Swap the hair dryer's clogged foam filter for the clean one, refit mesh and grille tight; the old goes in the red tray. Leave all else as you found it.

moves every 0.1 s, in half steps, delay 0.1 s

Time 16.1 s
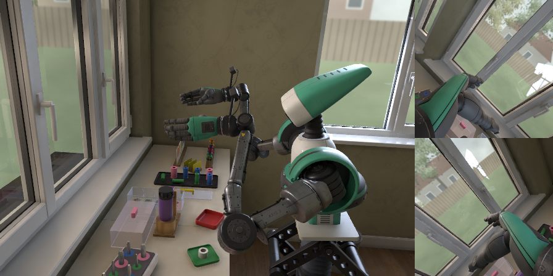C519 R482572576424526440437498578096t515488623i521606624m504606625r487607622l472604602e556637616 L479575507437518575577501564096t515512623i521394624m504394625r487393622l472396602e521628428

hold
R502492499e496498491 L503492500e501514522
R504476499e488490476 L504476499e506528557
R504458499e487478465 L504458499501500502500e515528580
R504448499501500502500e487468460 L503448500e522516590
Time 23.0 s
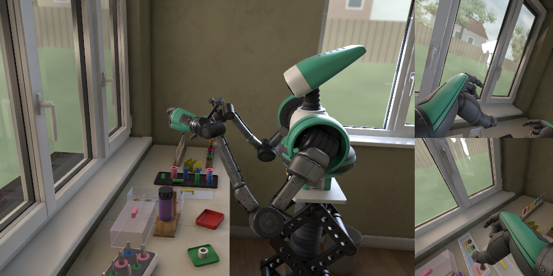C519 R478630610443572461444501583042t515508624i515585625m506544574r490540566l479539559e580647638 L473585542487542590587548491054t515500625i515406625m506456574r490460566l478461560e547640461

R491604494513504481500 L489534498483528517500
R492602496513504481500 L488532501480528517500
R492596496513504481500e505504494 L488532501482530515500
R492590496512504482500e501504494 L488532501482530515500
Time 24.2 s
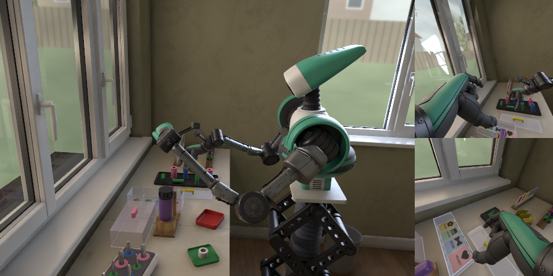C519 R476660609457586474448500585042t515508624i515585625m506544574r490540566l479539559e582650634 L467608542517575564540554426054t515500625i515406625m506456574r490460566l478461560e534628466

L492532503483528517500
L492532503482530515500
L492532503480530517500
L491534504480528517500
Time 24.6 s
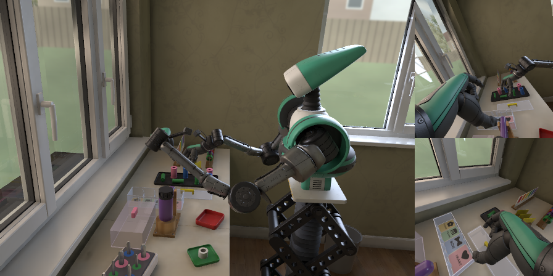C519 R476660609457586474448500585042t515508624i515585625m506544574r490540566l479539559e582650634 L466614542519584551519548414054t515500625i515406625m506456574r490460566l478461560e528623471

L491534504482528515500e477464519
L491532501482528515500e477462519
L491532501481528518500e479466522
L492534503481528518500
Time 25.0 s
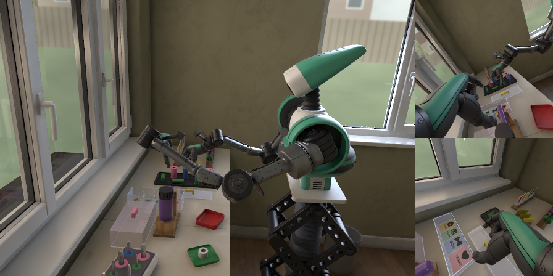C519 R476660609457586474448500585042t515508624i515585625m506544574r490540566l479539559e582650634 L463622542518592535496536407054t515500625i515406625m506456574r490460566l478461560e523615476

L492534503482528515500
L493532505482528515500
L492532503480528517500
L494534502481528518500
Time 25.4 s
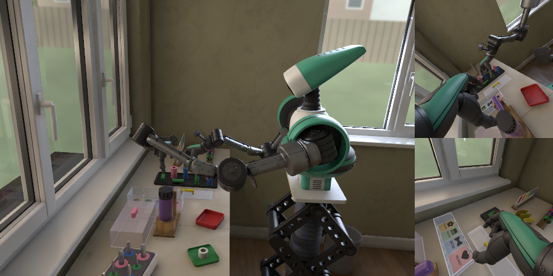C519 R476660609457586474448500585042t515508624i515585625m506544574r490540566l479539559e582650634 L461630541511598517470520407054t515500625i515406625m506456574r490460566l478461560e520609483

L494538502483530517500
L494542502482530515500
L495552503483526514500
L497562502486520512500
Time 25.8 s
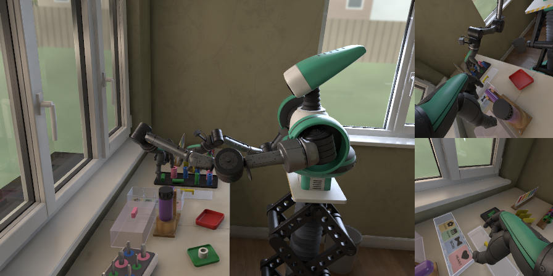C519 R476660609457586474448500585042t515508624i515585625m506544574r490540566l479539559e582650634 L460639541504600505452506413054t515500625i515406625m506456574r490460566l478461560e518605490

L498558501491512509500
L498542501496506505500
L499524498
L500510500
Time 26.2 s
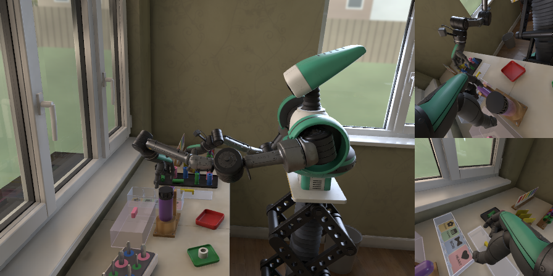C519 R476660609457586473448500585042t515508624i515585625m506544574r490540566l479539559e582650634 L459649541500600500446500416054t515500625i515406625m506456574r490460566l478461560e519607492

L500502500500500500500
hold
hold
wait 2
L503506498t500498500i500504500
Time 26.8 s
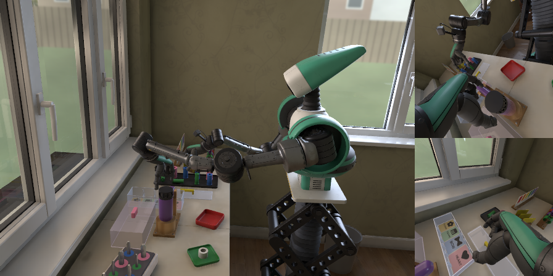C519 R476660609457586473448500585042t515508624i515585625m506544574r490540566l479539559e582650634 L459649541500600500446500416054t515500625i515406625m506456574r490460566l478461560e519607492

L505516494t500496500i500505500
L506530491497500500500i500505500
L503536493t500495500i500506500
L503534498500500500500t500491500i500511500
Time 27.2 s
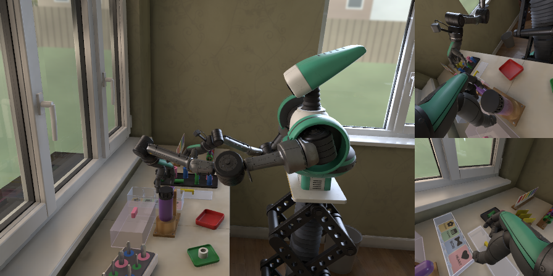C519 R476660609457586473448500585042t515508624i515585625m506544574r490540566l479539559e582650634 L460655540500600499446500416045t515495625i515413625m506456574r490460566l478461560e519610491

L502526499t500490500i500512500
L500514500t500490500i500506500
Lt500491500i500499500
Lt500489499i501515498m500500499r500500499l501500499
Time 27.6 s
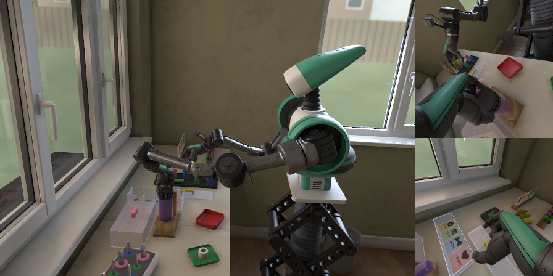C519 R476660609457586473448500585042t515508624i515585625m506544574r490540566l479539559e582650634 L460658540500600500446500416035t515487625i515418625m506456574r490460566l478461560e520612491

Lt502476495i503531493m500500497r500500497l501500497
Lt503464491i505542487
Lt503463490i505539487m500500497r500500497
Lt503460489i504541486m500500497r500500497l501500497
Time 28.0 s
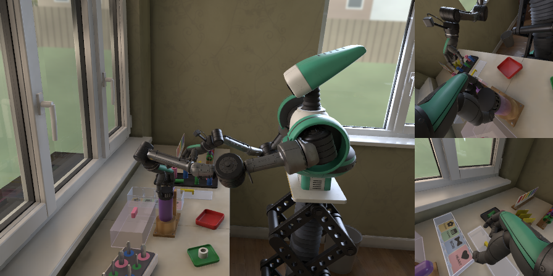C519 R476660609457586473448500585042t515508624i515585625m506544574r490540566l479539559e582650634 L460658540500600500447500415033t516487625i519422626m506456571r490460563l479461557e520612491

Lm500500497
L502500496500496500500t501460488m500500497r500500497
L502500499500470500500t503462489i503539487m500500497r500499497l500500498
L500500500500438500500t504466491i503535489m500500497l500500498e524546430
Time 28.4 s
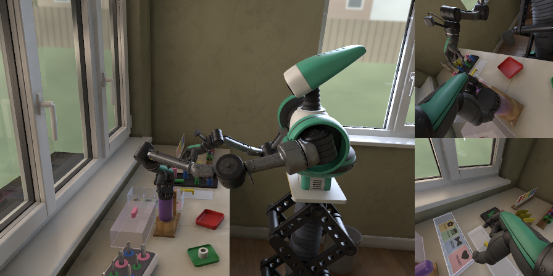C519 R476660609457586473448500585042t515508624i515585625m506544574r490540566l479539559e582650634 L460658540500600499459499409033t511487624i515422625m506456567r490460559l479461554e521614488

L497500500500410500500t507469493i503532491m500500497r500499498l500499498
L497500500500392500500t508472495i504529493m500500497r500499498
L499500498500384500500t507474496i502527494m500499498l500499499
L500500500500384500500t503475496i501525495m500499498l500499499
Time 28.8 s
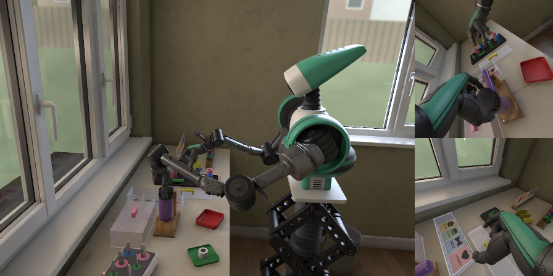C519 R476660609457586473448500585042t515508624i515585625m506544574r490540566l479539559e582650634 L460658540500600499524499403034t516488624i516422625m506456564r490459557l479460552e530625471

L501500502500384500500t502476496r499499499
L501500502500384500500t501474496l500499499
L501500502501384502500t502472495i503526494r499499499
L502500503500384500500t502469494i504529493r500498499
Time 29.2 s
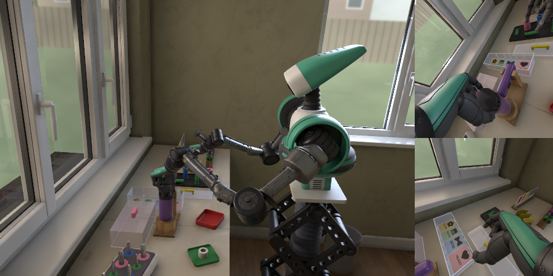C519 R476660609457586474448500585042t515508624i515585625m506544574r490540566l479539559e582650634 L460658540501600500593500462034t516488625i514423625m506455563r490458556l478458551e535631467

L501500504498384501500t503468493i504530492
L501500504497384500500
L501500504497384500500
L501500504497390500500
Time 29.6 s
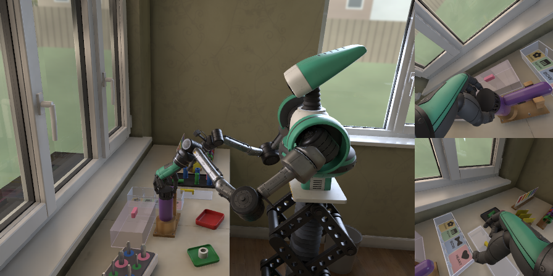C519 R476660609457586474448500585042t515508624i515585625m506544574r490540566l479539559e582650634 L460658539500600501590499543034t515488624i513423625m506455563r490457556l478458551e533634482

L501500504497422500500t503470494
L502500506497458500500i505529493
L501500504500476500500t504472494i505528493
L501500504500480500500t504472495
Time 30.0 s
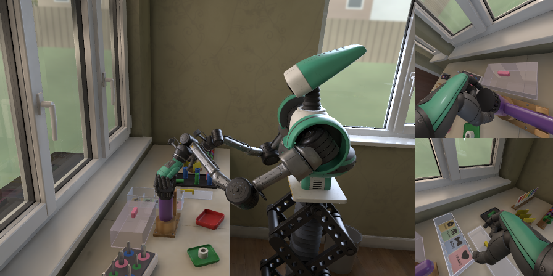C519 R476660609457586474448500585042t515508624i515585625m506544574r490540566l479539559e582650634 L460658539500600501572500569034t514488624i515422625m506455563r490457556l478458551e532633493

L501500504500480500500t504473495e492490520
L499500506499480498500t504472495
L499500506499480498500i503529493
L499496520501484502500e476466504
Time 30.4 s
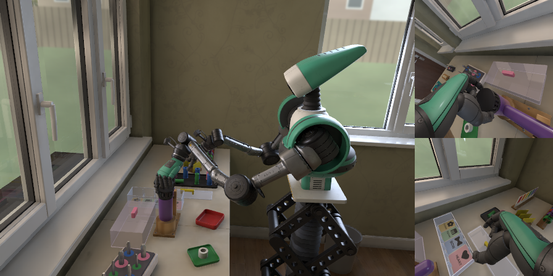C519 R476660609457586474448500585042t515508624i515585625m506544574r490540566l479539559e582650634 L460658539500600500563500578034t514488624i515422625m506455563r490457556l478458551e531631497

L498496518501484502500e447416469
L500502500502478499500e445404463
L500504493500474497500i505534492e470438489
L500502500500460497500t501488498i501515498e481450521
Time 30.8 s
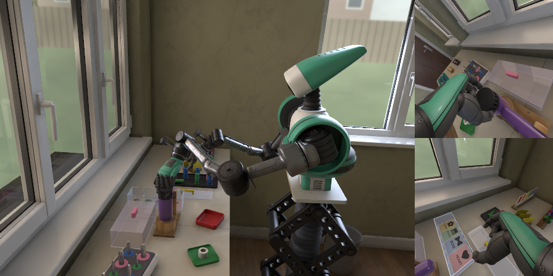C519 R476660609457586474448500585042t515508624i515585625m506544574r490540566l479539559e582650634 L460658540499600500548501588033t514486624i515420626m506455563r490457556l478458551e522616493

L500502503500442497500t497499500i499499500e479434544
L498500501502450499500t497500500i499498500e483442539
L498498501500474500500t499501500i500498500
Lt500501500i500498500
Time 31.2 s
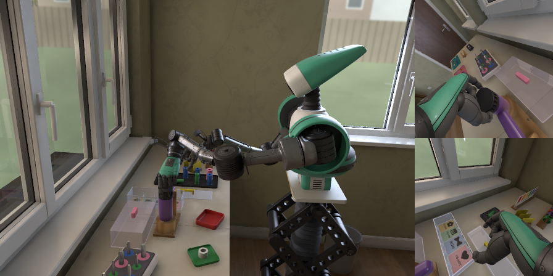C519 R476660609457586473448500585042t515508624i515585625m506544574r490540566l479539559e582650634 L460658540499600500522500598036t510488624i514417626m506455563r490457556l478458551e519607499

Lt501503500i500496500
Lt503507500i501494500m500501505r500502504l500501504
Lt504505500i501497500m500501506r500501503l500501503
Lm500500506r500502507l501502506
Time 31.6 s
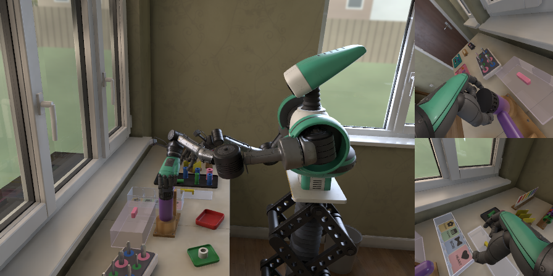C519 R476660609457586473448500585042t515508624i515585625m506544574r490540566l479539559e582650634 L460658540500600500522500598044t513493624i514412626m506456566r490458559l478459554e519607499

L499498498500522500500t502502500i501499500m500500506r500501504l500501503e495486472
L500500497502554499500m500500506r500500504l500500503
L502500496502582499500r500500502l500500502e496486415
L503500498500602500500r500500502
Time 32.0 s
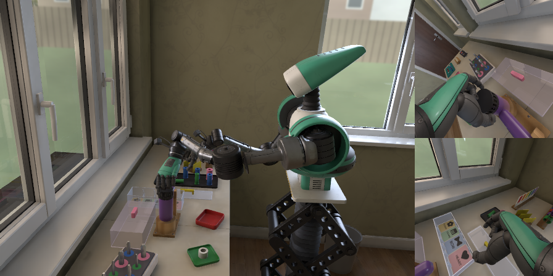C519 R476660609457586473448500585042t515508624i515585625m506544574r490540566l479539559e582650634 L460658540500600500553500585046t515495624i515411626m506456573r490459563l478460557e518604489

L503498498500612500500
L503500498502614499500r500500502l501500501
L500498497502614499500r500501501
L499498498503614500500r500501501e532486409
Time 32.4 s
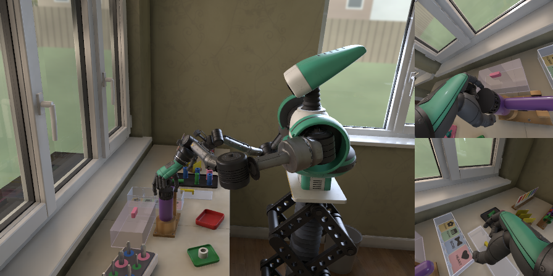C519 R476660609457586473448500585042t515508624i515585625m506544574r490540566l479539559e582650634 L461658540501600499600499508046t515495624i515411626m506456574r490459565l479461559e522602467

L500498500503610500500
L500498500503604500500
L499500498503598500500
L496500498503590500500
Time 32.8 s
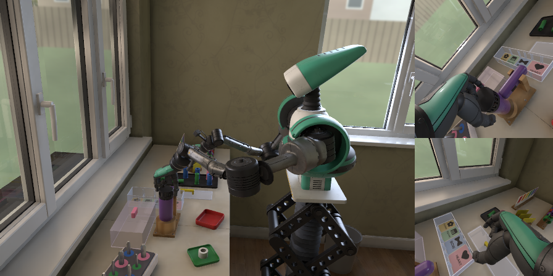C519 R476660609457586473448500585042t515508624i515585625m506544574r490540566l479539559e582650634 L461658540501600499583499444046t515495624i515411626m506456574r490460566l479460559e527600456

L494498499503586500500
L494498502502586499500
L497498502502586499500
L497498502502590499500t500497500i500503500
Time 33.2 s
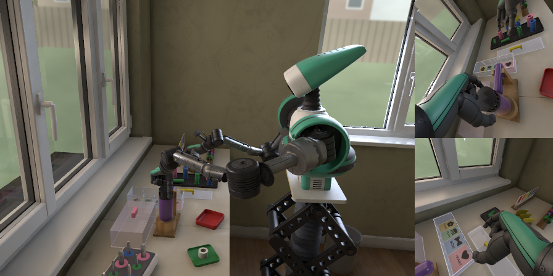C519 R476660609457586474448500585042t515508624i515585625m506544574r490540566l479539559e582650634 L460658540501600499535499406046t515495624i515411626m506456574r490460566l479460559e526602459

L498500501500600500500t500491500i500508500e468510576
L500500503501606502500t500498500i500501500
L501500504501598502500t500488500i500511500m500500499r500500499l500500499
L502498503500580500500t502475496i502525496m500500497r500500497l500500497
